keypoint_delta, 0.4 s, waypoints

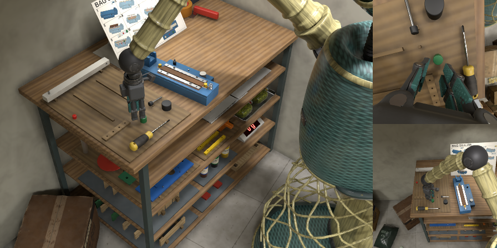R -177 1211 1299, 1 100 0, 33 0 -94, 34. Base. Camera 1276, 0 70 71, 100 0 0

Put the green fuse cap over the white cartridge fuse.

R523526507497499503500500495 B500500500
